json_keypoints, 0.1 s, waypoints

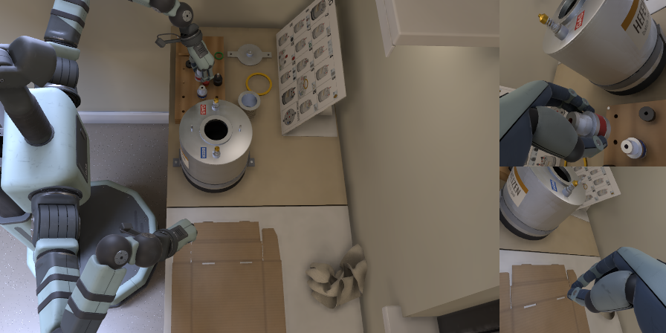R 360 -263 1048, 0 0 -100, 83 56 0, 0, tips 13 37 104, 14 46 105, 5 37 57, -8 35 50. L 466 275 947, 0 1 -100, -59 81 1, 26, tips 13 -17 104, 20 -56 105, 6 -57 105, -8 -35 48. Base. Camera 372 -599 2264, 14 38 -91, 99 -14 9
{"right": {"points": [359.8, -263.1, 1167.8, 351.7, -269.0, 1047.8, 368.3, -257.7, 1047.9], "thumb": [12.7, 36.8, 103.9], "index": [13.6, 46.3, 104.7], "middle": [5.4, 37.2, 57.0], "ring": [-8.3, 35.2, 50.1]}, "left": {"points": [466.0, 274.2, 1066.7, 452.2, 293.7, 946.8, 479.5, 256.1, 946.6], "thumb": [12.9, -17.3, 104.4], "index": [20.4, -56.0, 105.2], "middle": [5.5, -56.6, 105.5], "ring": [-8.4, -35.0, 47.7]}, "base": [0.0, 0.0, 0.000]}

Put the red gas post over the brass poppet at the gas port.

{"right": {"points": [359.6, -264.0, 1167.8, 351.6, -269.4, 1047.7, 368.5, -257.9, 1047.8], "thumb": [12.6, 39.1, 102.8], "index": [13.8, 43.7, 103.8], "middle": [5.4, 37.2, 57.1], "ring": [-8.2, 35.3, 49.6]}, "left": {"points": [469.9, 255.3, 1094.0, 456.4, 265.3, 974.2, 482.5, 246.6, 973.9], "thumb": [13.8, -32.0, 100.6], "index": [19.1, -49.5, 103.3], "middle": [5.3, -49.0, 103.0], "ring": [-8.4, -35.1, 47.6]}}
